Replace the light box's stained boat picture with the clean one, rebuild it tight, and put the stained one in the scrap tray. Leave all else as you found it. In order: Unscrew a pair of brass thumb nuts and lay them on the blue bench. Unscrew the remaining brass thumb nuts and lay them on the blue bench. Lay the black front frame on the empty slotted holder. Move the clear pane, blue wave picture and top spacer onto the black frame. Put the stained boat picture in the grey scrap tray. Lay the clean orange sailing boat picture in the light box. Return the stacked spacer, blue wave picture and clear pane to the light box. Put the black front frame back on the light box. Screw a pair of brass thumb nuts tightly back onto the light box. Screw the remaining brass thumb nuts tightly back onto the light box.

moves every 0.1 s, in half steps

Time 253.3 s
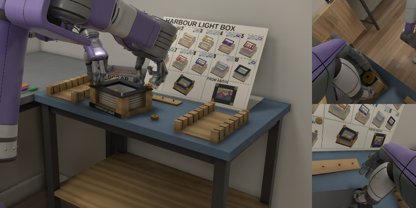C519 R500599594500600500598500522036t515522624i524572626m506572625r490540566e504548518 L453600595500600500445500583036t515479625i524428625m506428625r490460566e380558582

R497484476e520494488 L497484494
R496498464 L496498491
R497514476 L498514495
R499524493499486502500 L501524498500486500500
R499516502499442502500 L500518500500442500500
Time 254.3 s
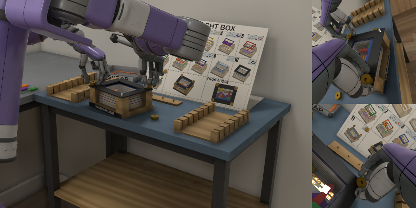C519 R500600589501600499546500589023t515528624i524566626m506566625r490540566e524546500 L453601593500600500401500511023t515473625i524435625m506434625r490460566e360562574

Rt500503500m500496500 L501500503500496500500t500495500i500504500m500504500
Lt500495499i499502500m500502499r500500499
Rt500505499i499496499m500498499 Lt501486495i499506498m500505497r500500497
Rt502516495i498491497m499493497r500500498 Lt502477491i498510496m499509495
Rt503527490i498485495m499487494r500500497 Lt501478492r500500497
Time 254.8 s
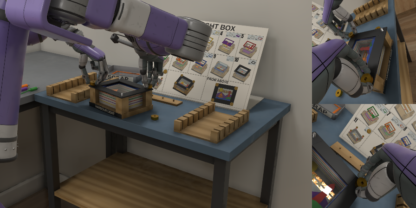C519 R499600589500600500545500589017t515530624i523562625m506562625r490540565e524546500 L452601593500600500400500510016t516470624i523439625m506438624r490460563e360562574

R502500501500510500500t503528489i498485494m499487494 L502500501500512500500t502474490i498511496m499510495r500500497
R502500501500552500500t503529488i497484494m500486494r500500497e475506530 L502500501500552500500t502473489i498512495m500511495
R502500501500592500500t503527489m500487494r500500497 L502500501502592501500t502471488i498514495m500513495r500500497
R502500501500614500500t505525490i497486495m500488495e427518570 L502500501500614500500t500472489i498515495r500500497
R502500501499612497500t509523492i498489496m499490496r500500497 L501500498499612502500t495473489i498517494m500511495
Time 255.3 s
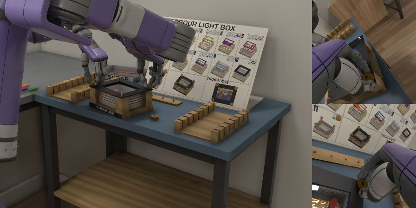C519 R500601589499600500591501542014t506531623i524558625m507561625r490540560e515549509 L453601594500600500428500569014t521468624i523436626m506442624r490460559e370560579

R500500500499574497500t513519494i499492497m499492497 L499500497499574502500t494473489m500509496r500499497
Rt517515497i499496499m499494498r500501497 L496500498500528500500t493477491i499515495m500504498
Rt516510498i499497499m500497499 Lt490481493i498513496m500502499
Rt514507499i498497499m500498499r500501498 Lt489484494i498512496m501500499r500499499
R500500500t510504500i499497499m500499500 Lt493490497i499509498m501500500
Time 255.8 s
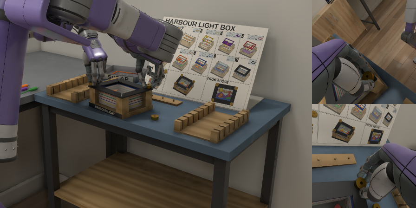C519 R500601588500600499598500522014t508531623i524561625m506559624r490541557e508550515 L453601594501600500445501583014t521467624i524435626m505443623r490458556e379558581

R499500502500502500500t502502500i499498499r500500501 Lt498496499i500503499
Rt497500500i501499500m500502501 Lt501500500i500501500m499500500r500501501
Rt497499499m500503500 Lt500501500i500499500m500499500
Rt498498500i500501500m500503500 Lt500502500i500499500m500498500
Rt499497500m500503500 Lt499502500i500498500m500497500
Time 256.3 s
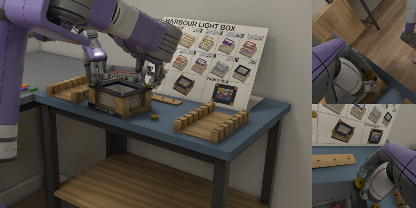C519 R500601589500600500598500521018t506530623i525562626m506562624r490541558e507550515 L453601593500600500445500583018t523470624i525432626m505442624r490459557e378558581

Rt501495500i500506499m500506500r500499501 Lt498506500i499495500m500491501r500500501
Rt505493501i499509500m500508501r500499504 Lt495508500i499494499m500487501r500501505
Rt507494501m500507501r500499506 Lt495506500i499497499m501490501r500501506
Rt506497501i499504500 Lt495503501r500501506
Rt504499500m500502500r500500504 Li500501500r500500504
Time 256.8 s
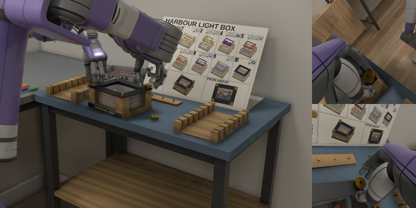C519 R499601589500600500598500521033t513522624i524571625m506570625r490540564e507550515 L453601593500600500445500583034t517477624i524428625m506429625r490460564e378558581

Lt498500500
R500496500t502500500 L500496500r500500502
R500480500r500500501 L500480500r500500501
R502462496500496500500 L496464503500498500500
R507452474500482500500 L479464527500484500500
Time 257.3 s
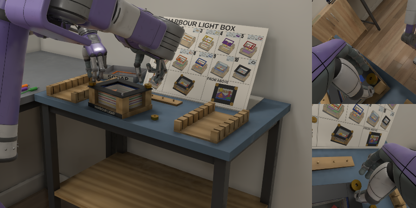C519 R500595588500600500597500524034t515522624i524571625m506571625r490540566e508548515 L452596594501600500444500583033t516477624i524428625m506429625r490460566e378557582

R514458448500464500500e569482446 L460474554500466500500
R521494427500450500500e584492413 L454486573500446500500
R521542418499444502500e579510395 L461496581500436500500
R517580425497448501500e557526397 L481500578500432500500
R514594439497458501500e537528413 L501500571500430500500
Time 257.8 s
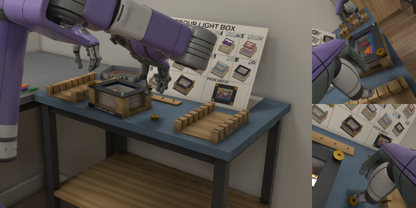C519 R504603570501600499577500563034t515522624i524571625m506571625r490540566e526549493 L444593614500600500409500542034t516477624i524428625m506429625r490460566e367553582

R510578460499472502500e518520440 L521504563500432500500
R507550474499484502500e511512463 L534512556500432500500
R504524488500492500500 L552528548501430498500
L566548537503432499500
L582564525503440499500
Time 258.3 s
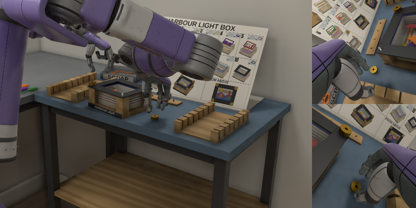C519 R505612565500600499570500572034t515522624i524571625m506571625r490540566e529552484 L456601627500600500402500481034t516477624i524428625m506429625r490460566e371557581

L586574514501450498500
R500500500 L571564503501464498500
L546542499502478501500
L522520501
hold
